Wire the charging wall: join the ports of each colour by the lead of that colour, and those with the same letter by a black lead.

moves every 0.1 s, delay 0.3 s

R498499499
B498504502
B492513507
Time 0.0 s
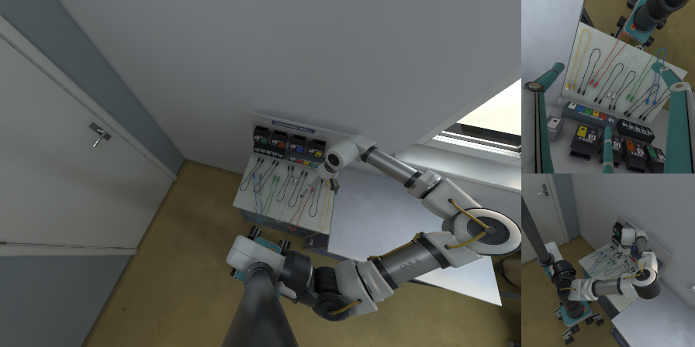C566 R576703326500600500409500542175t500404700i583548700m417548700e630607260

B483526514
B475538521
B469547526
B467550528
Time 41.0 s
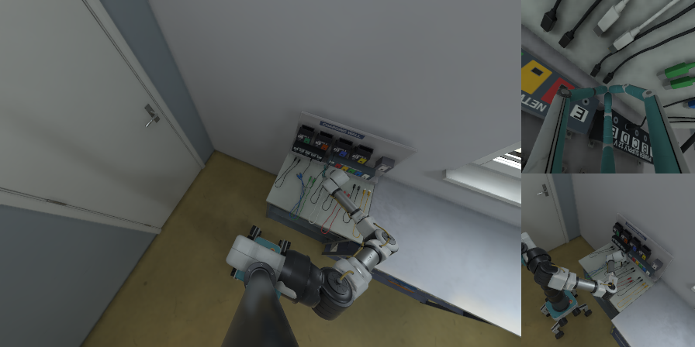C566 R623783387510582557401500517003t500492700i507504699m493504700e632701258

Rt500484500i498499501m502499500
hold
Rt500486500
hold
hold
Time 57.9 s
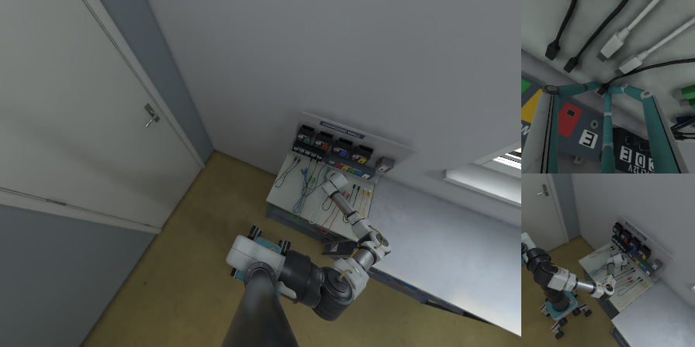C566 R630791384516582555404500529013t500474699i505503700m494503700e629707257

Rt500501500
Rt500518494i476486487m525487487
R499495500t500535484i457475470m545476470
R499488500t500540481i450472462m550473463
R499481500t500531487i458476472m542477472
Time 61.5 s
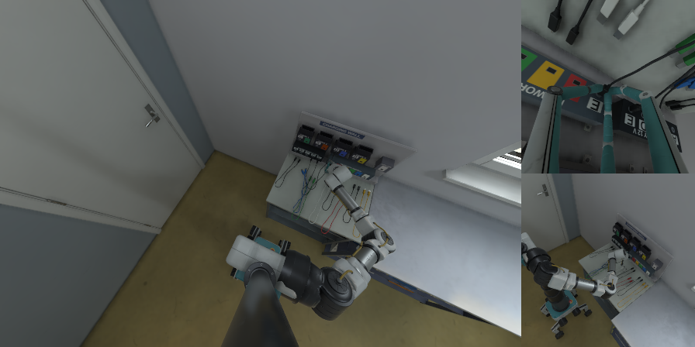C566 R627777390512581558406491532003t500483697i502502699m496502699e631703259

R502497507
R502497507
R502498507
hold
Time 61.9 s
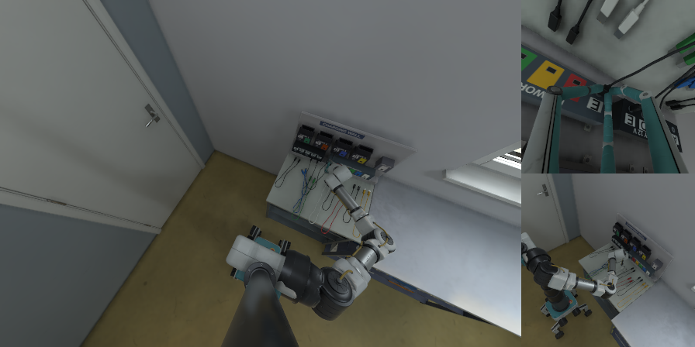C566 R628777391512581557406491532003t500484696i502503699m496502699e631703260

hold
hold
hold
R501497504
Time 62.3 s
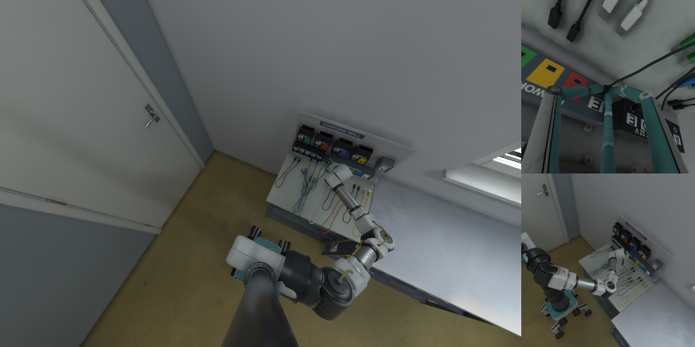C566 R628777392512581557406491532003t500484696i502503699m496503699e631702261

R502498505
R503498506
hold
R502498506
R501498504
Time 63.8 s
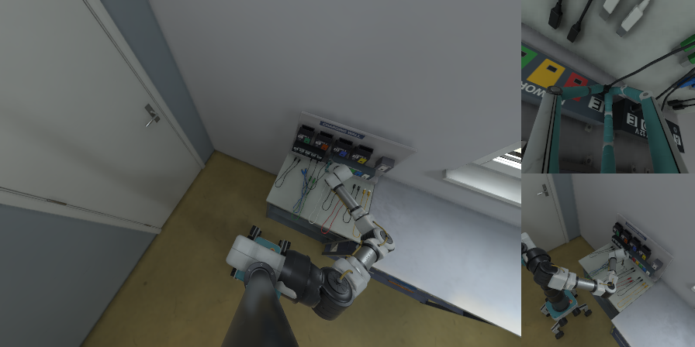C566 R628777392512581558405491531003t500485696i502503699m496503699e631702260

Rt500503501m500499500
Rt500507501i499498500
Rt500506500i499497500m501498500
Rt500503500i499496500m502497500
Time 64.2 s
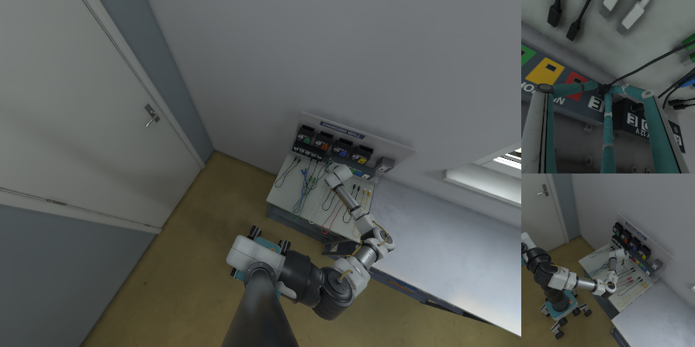C566 R628777392512581558405491531016t500470696i506504699m494504699e630702260

Rm502496500
Ri498496499
hold
hold
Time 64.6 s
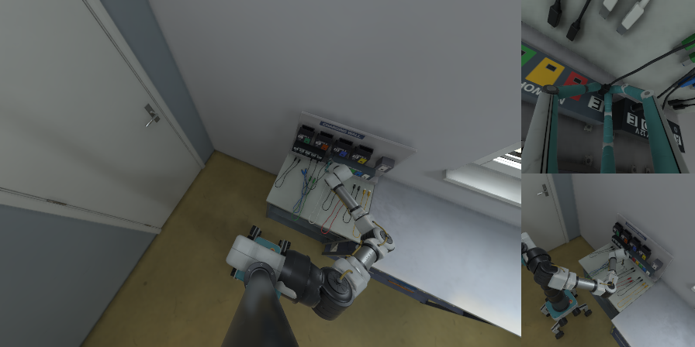C566 R628777392512581558405491531011t500478697i506503700m494503700e631703260

R497489494
R493478487
R488464476
R485457467i500501499m500502499
R483452463t500498502
R484450462500501500500t500497502i500502500
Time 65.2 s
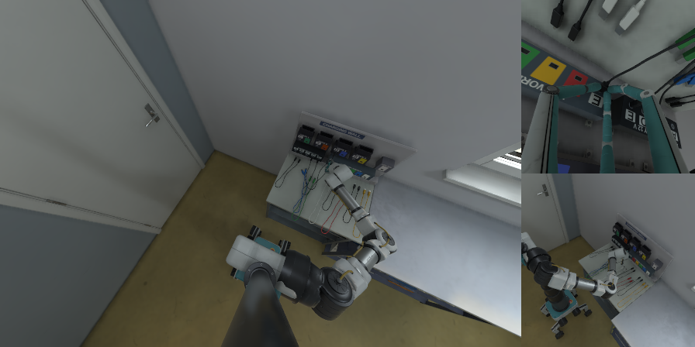C566 R627771388512581558406491532009t500478697i506501700m494500700e633701256

R485447462t500497502
R485446462t500498501e518475476
R483447463499501499500
R479451468
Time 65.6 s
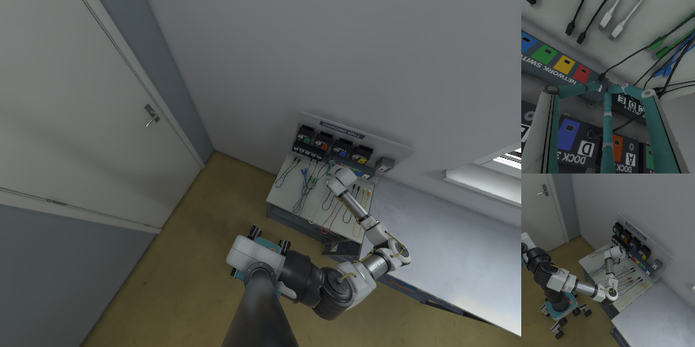C566 R622757377512580558406491532012t500475699i506503699m494503699e638697249

R468472487498503499500
R458494509498504499500
R452517527498505498500
R453527536499505498500
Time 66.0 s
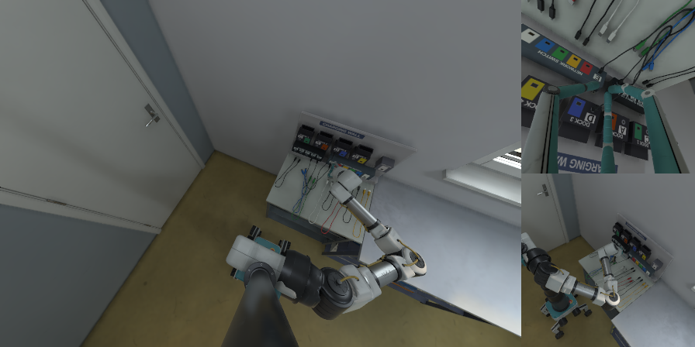C566 R616740366514580558406492533013t500474699i506503700m494503699e643689241

R454531537499505498500
R455532537499505498500t500499500
R456532538499505498500e460520548
R456533538499505498500e458517546
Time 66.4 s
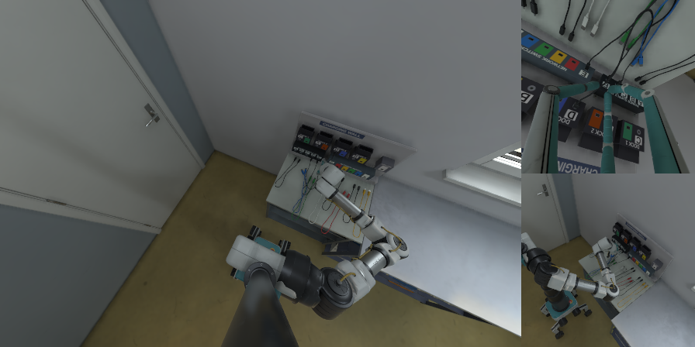C566 R600746375519582555408495540013t500474699i506503700m494503699e634697259

R456532538499505498500
R456533538499505498500
R461535539500504498500
R469539539500504498500
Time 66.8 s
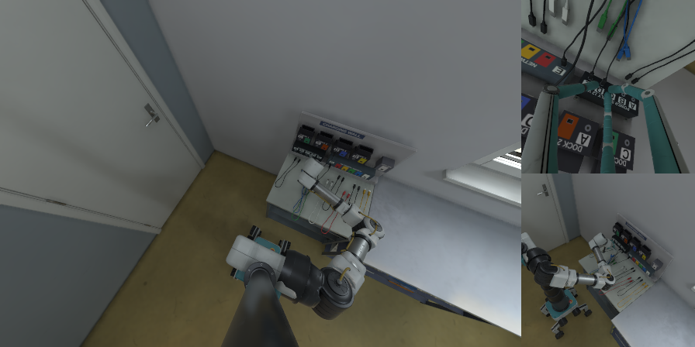C566 R586758388524582552411497545014t500473699i506503700m494503699e620704276

R483542537
R496543534
R504536526
R507527518
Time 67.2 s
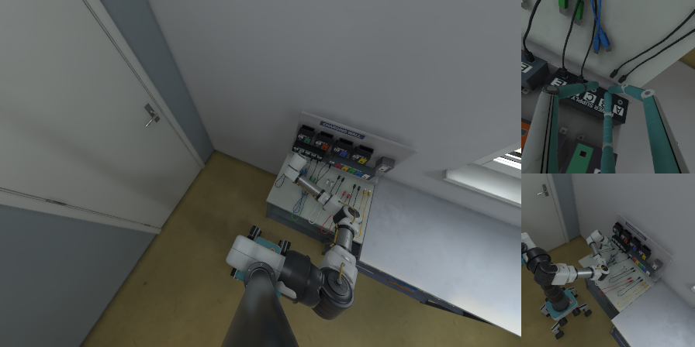C566 R576771401528582549413500550014t500473699i506503700m494503699e603708288

R504514510
hold
hold
hold
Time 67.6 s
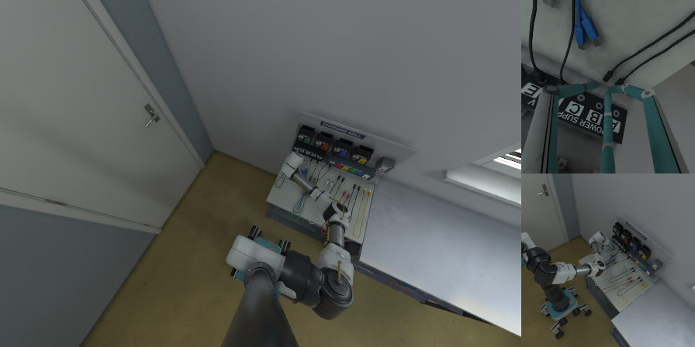C566 R577782408528582550413500550014t500473699i506503700m494503699e596710291

hold
R499505499
R499511499
R499516499500499500500
R499516499
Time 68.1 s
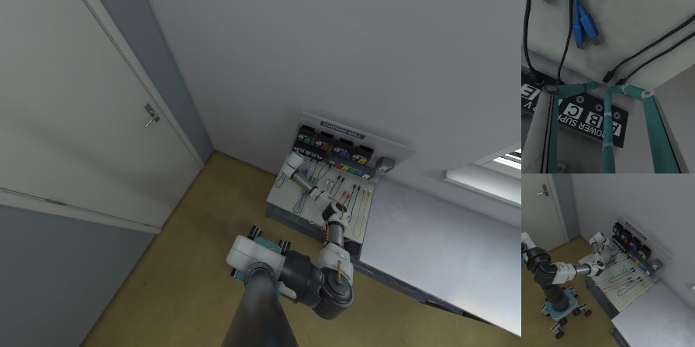C566 R578782409528582550413500550014t500473699i506503700m494503699e595710291

R499515499
R500513499500499499500
R499509500
hold
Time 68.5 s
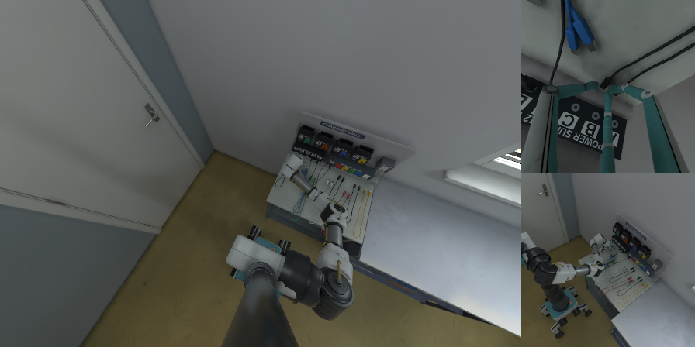C566 R578789409528582550413500549014t500473699i506503700m494503699e593712290

R499500499
hold
Ri501501501
Ri502501501
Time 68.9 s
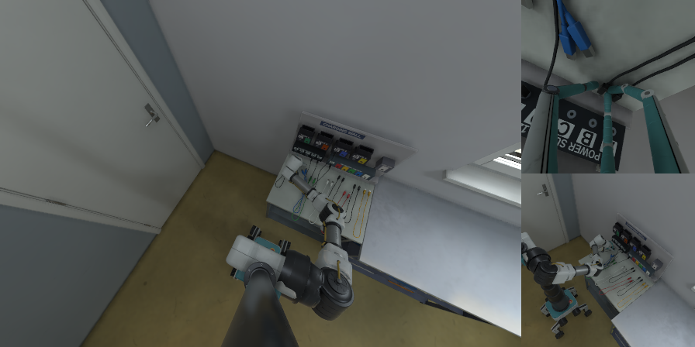C566 R578791409528582550412500548014t500473699i505503699m494503699e592713290

Rt500505500i497498500m504498500
hold
Rt500505500
Rt500505500
Rt500508498i489493495m513494495
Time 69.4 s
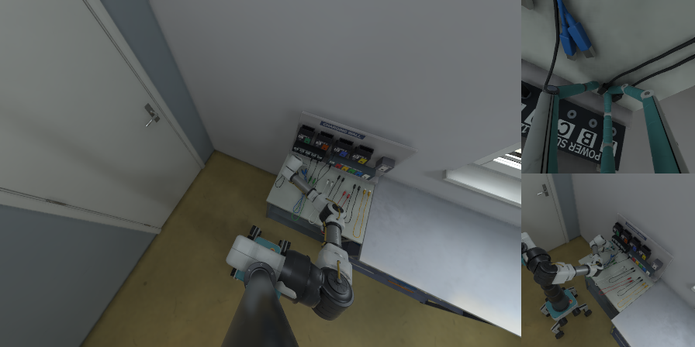C566 R578791409528582550412500548012t500474699i505503700m494503700e593713290

Rt500526490i467481481m535481480
Rt500534485i457475471m544476471
hold
Rm544476471
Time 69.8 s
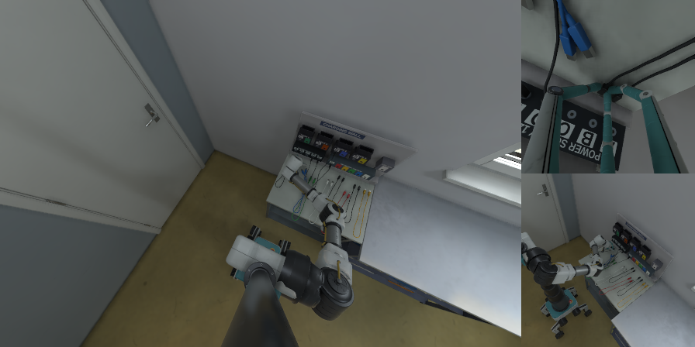C566 R578791409528582550412500548005t500481699i503502699m496501700e593713290

hold
hold
R499491500e504494502
R499484500
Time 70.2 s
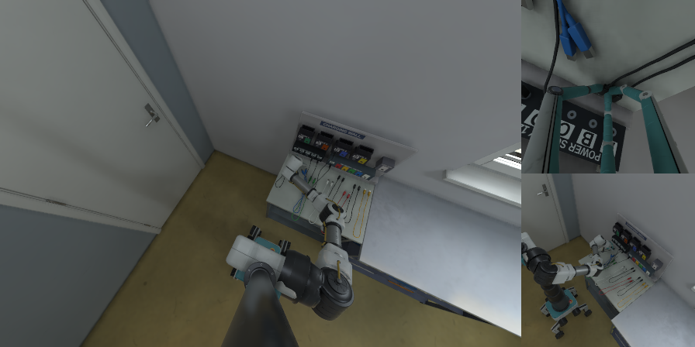C566 R578791409528582550412500548004t500483697i503503699m496502700e593713290

R499480500
R499482499
R499488499
hold
hold
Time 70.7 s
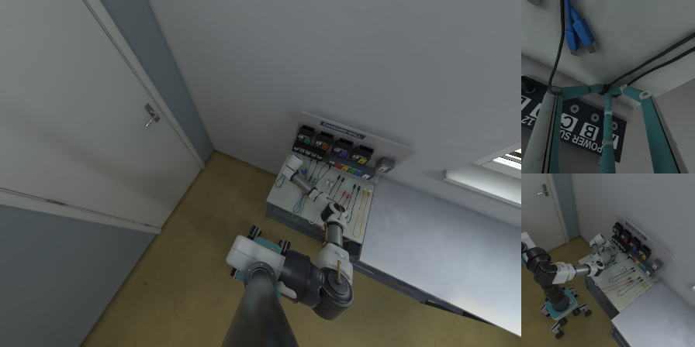C566 R578787409528582550412500548004t500483697i503503699m496502700e595711291

hold
R502494493501497501500
R506489486503493501500
R512483477505490501500
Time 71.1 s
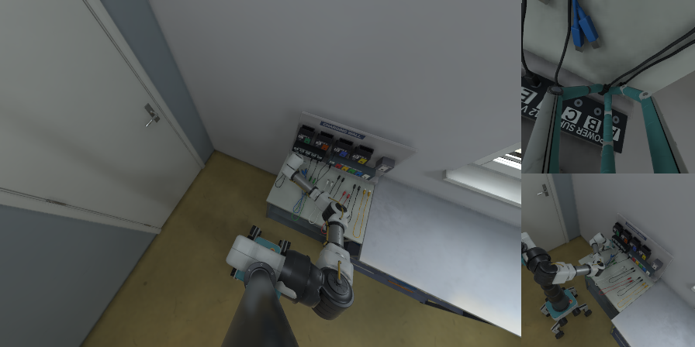C566 R578785409528582550412500548004t500483697i503503699m496502700e595710291

R514481472505488501500
R512482475505489501500
R508486481504491501500
R504491489
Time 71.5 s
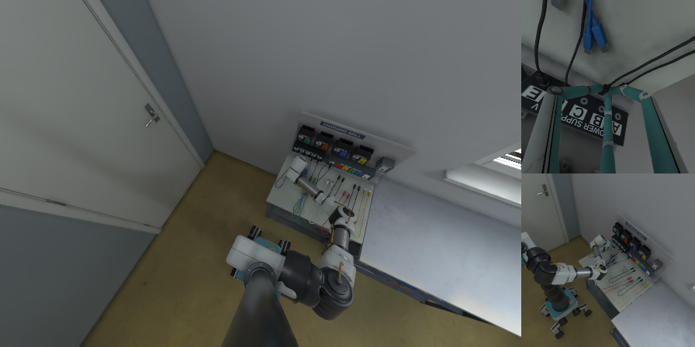C566 R580781404523580555409498541004t500483697i503503699m496502700e603710285

R501495495501497501500
hold
hold
hold
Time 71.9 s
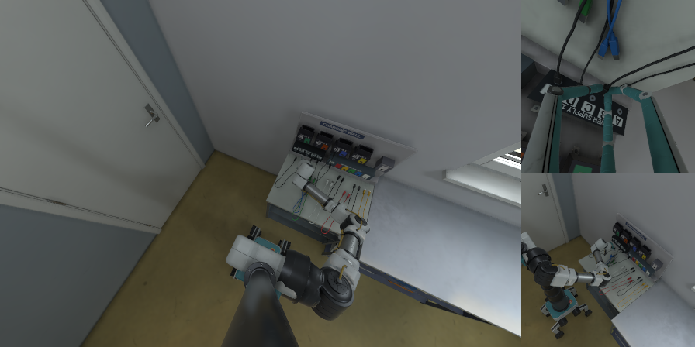C566 R582777399516578561405495532004t500483697i503503699m496502700e614710276

R503499511499503498500
R507499522498505496500
R508498526498505497500
R508498522499503500500
R507498516501502503500
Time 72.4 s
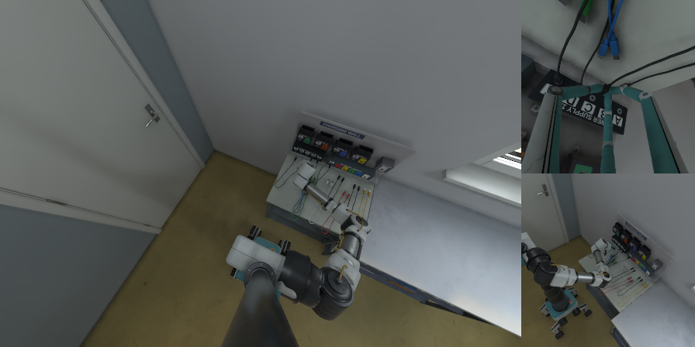C566 R583777400516578560405495532004t500483697i503503699m496502700e614710276

R507498512503501504500
R504498507
Rt500533486i455473469m546473468
Rt500537483i450470463m550471462
